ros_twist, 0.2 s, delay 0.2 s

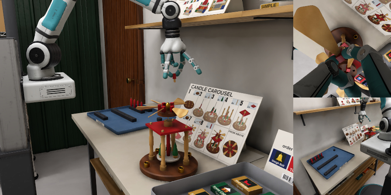R 546 -285 355, 7 3 -100, -18 -98 -5, 158, tips 0 28 98, 11 -3 146, 69 94 130, -69 95 129, -13 -3 147. Base. Camera -14 -1262 506, 39 89 -22, 91 -41 -2

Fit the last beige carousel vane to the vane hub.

twist: {linear: {x: -0.053, y: -0.097, z: -0.035}, angular: {x: 0.07, y: 0.10, z: -1.38}}
gripper: {position: 0.158}
thumb: {thumb_x: 0.000, thumb_y: 0.000, thumb_z: 0.000}
index: {index_x: 0.000, index_y: 0.000, index_z: 0.000}
middle: {middle_x: 0.000, middle_y: 0.000, middle_z: 0.000}
ring: {ring_x: 0.000, ring_y: 0.000, ring_z: 0.000}
little: {little_x: 0.000, little_y: 0.000, little_z: 0.000}
cmd_vel: {linear: {x: 0.000, y: 0.000}, angular: {z: 0.00}}
